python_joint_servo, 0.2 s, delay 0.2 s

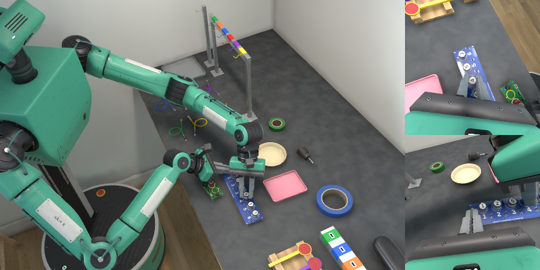R joints 45 19 -60 102 -159 63 35, 655 44 28, 66 42 -62, 54 -84 0, 4. L joints 66 6 -56 55 74 -78 131, 743 -54 38, 3 -50 -86, -100 -5 0, 18. Torso joints 571. Camera 898 -802 1146, -24 65 -73, 97 24 -11
right.servo_j([0.782, 0.327, -1.048, 1.773, -2.779, 1.093, 0.610])
right.gripper.move(0.004)
left.servo_j([1.145, 0.097, -0.984, 0.966, 1.299, -1.363, 2.290])
left.gripper.move(0.018)
torso.move(0.571)

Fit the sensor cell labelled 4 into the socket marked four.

right.gripper.move(0.000)
left.servo_j([1.139, 0.094, -0.984, 0.958, 1.296, -1.355, 2.283])
left.gripper.move(0.000)
